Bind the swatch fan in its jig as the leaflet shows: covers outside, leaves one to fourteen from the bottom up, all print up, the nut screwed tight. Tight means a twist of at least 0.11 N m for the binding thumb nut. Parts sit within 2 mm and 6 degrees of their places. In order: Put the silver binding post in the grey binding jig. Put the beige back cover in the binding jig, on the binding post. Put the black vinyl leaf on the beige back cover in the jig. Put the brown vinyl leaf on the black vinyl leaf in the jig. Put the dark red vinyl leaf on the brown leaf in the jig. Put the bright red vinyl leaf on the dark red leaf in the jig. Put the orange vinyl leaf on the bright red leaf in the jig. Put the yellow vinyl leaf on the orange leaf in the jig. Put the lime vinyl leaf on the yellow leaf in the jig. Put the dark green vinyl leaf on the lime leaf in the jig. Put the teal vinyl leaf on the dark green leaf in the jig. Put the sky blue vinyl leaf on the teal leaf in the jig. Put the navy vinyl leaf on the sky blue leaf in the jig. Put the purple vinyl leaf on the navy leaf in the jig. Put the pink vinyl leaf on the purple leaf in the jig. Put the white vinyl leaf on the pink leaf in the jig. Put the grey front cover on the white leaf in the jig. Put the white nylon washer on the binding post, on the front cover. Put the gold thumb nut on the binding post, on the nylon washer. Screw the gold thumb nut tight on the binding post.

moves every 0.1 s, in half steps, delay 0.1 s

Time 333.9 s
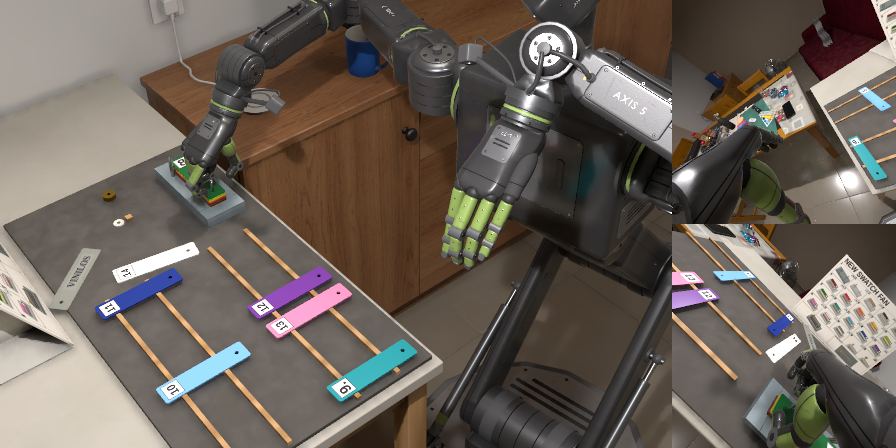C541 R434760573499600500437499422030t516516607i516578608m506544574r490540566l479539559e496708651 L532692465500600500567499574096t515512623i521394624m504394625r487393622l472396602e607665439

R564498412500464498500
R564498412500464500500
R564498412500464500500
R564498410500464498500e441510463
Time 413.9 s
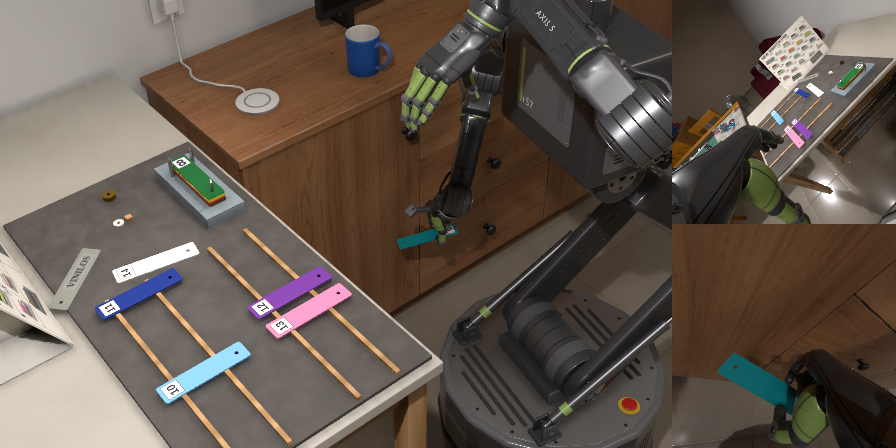C541 R538888685500600500481500598019t517523608i517569608m506545562r490543556l478542551e567786705 L527704551501600500590499543096t515512623i521394624m504394625r487393622l472396602e586678498

R500458498e500460500 L500458498e500458500
R500458500e500460500 L500460498e500460500
R500464500e501462496 L500466498e500462498
R500472500e500468492 L500474498e499466496
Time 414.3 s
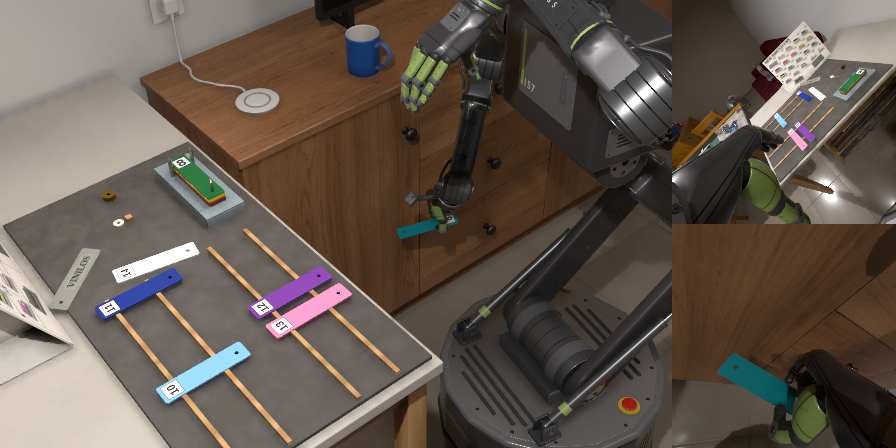C541 R538880685500600500481500598019t517523608i517569608m506545562r490543556l478542551e567777704 L527695551501600500590499543096t515512623i521394624m504394625r487393622l472396602e586669497

R500480498e499478494 L500480498e500476498
R500488498e500488498 L500488498e500488500
hold
R500496500
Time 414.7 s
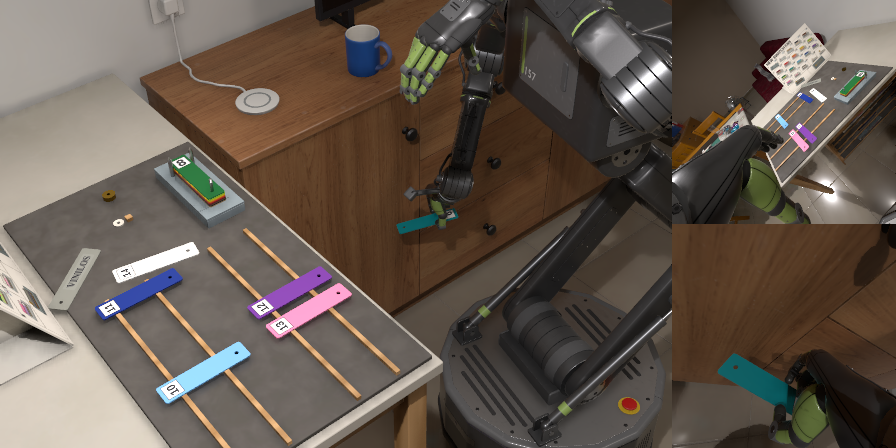C541 R537878685500600500481500598019t517523608i517569608m506545562r490543556l478542551e567774703 L527693551501600500590499543096t515512623i521394624m504394625r487393622l472396602e586666497

hold
hold
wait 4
B498504500
B493514500
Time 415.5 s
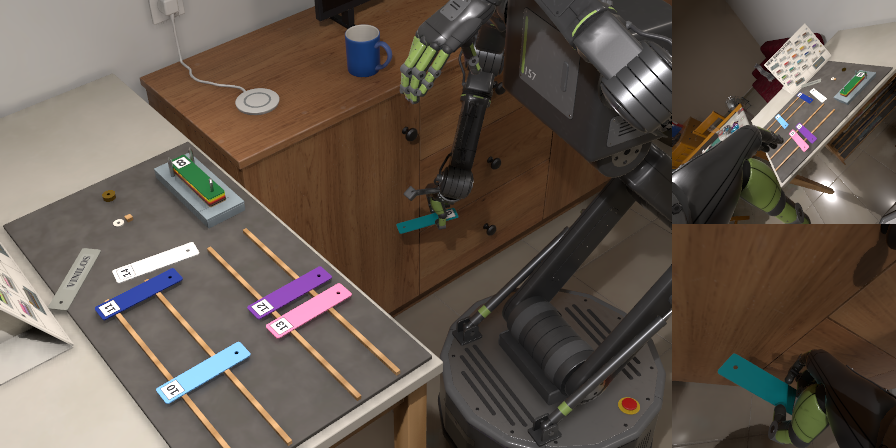C541 R538878685500600500481500598019t517523608i517569608m506545562r490543556l478542551e568774703 L527693551501600500590499543096t515512623i521394624m504394625r487393622l472396602e586666497

B486528501
B480540501
B477547501
L507496496 B477547501
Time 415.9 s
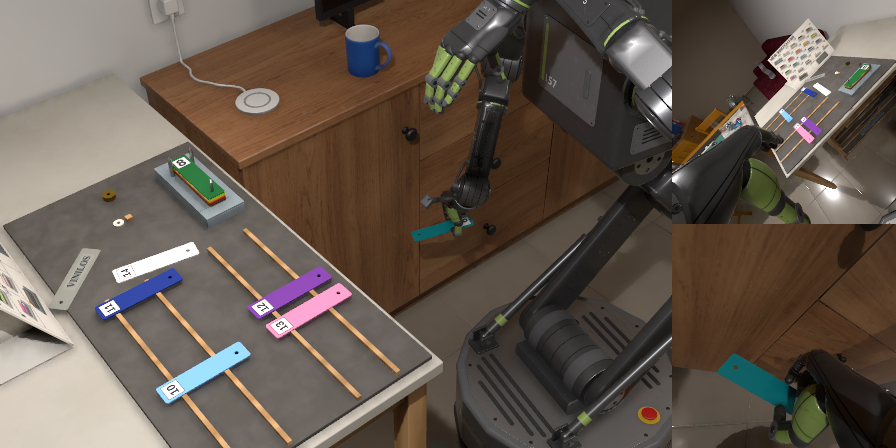C541 R551877673500600500481500598019t517523608i517569608m506545562r490543556l478542551e581774692 L541693539501600500590499543096t515512623i521394624m504394625r487393622l472396602e601666485

B480541501
B486529501
B493515501
hold
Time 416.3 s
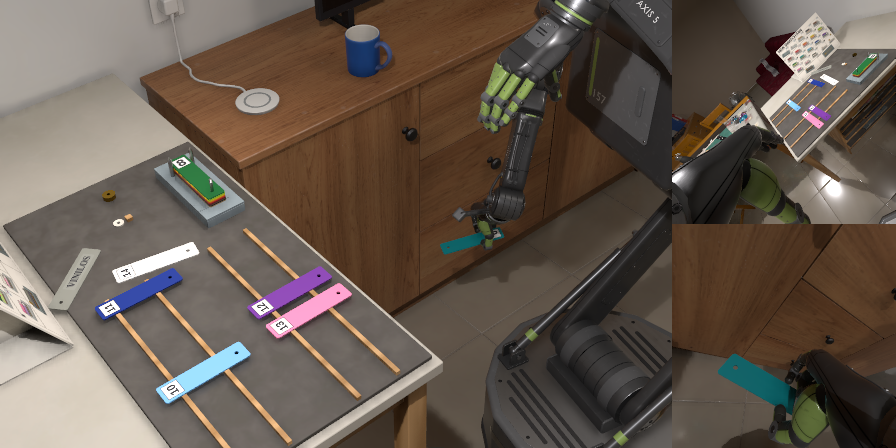C541 R563877664499600501481499598019t517523608i517569608m506545562r490543556l478542551e591774683 L554692529500600501590500543096t515512623i521394624m504394625r487393622l472396602e611665477

hold
hold
hold
hold
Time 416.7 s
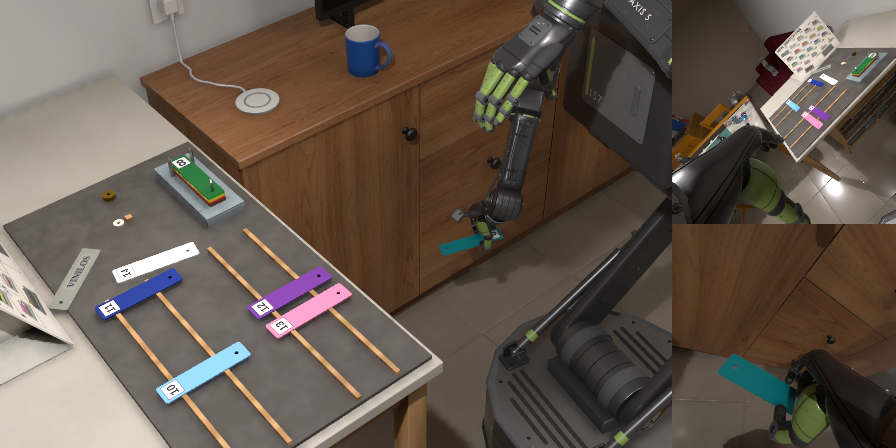C541 R562878664500600500481500598019t517523608i517569608m506545562r490543556l478542551e592774683 L552693530501600500590499543096t515512623i521394624m504394625r487393622l472396602e611666477

hold
hold
hold
hold
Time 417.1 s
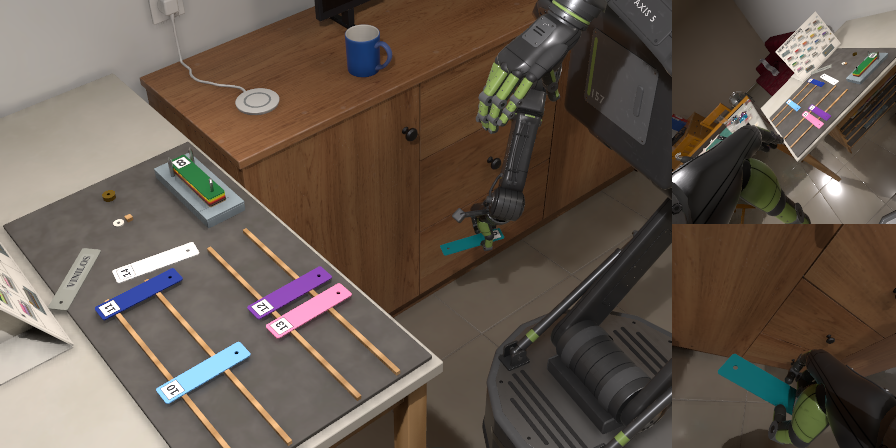C541 R562877664500600500481500598019t517523608i517569608m506545562r490543556l478542551e592774683 L553693530501600500590499543096t515512623i521394624m504394625r487393622l472396602e612666476

hold
hold
R495498495500496500500
R489496490500492500500
R481494482500486500500
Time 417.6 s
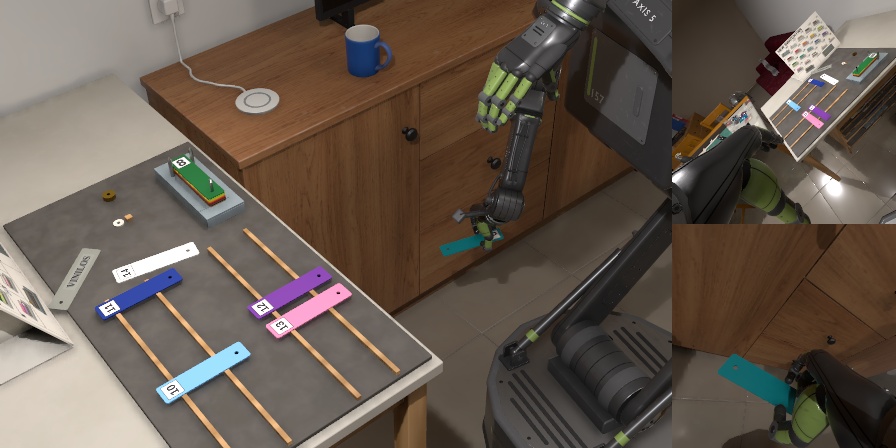C541 R561877663500600500478500598019t517523608i517569608m506545562r490543556l478542551e591774683 L553693530501600500590499543096t515512623i521394624m504394625r487393622l472396602e612666476

R475492473500480500500
R465492466500472500500
R459490461500468500500
R454488456500464500500
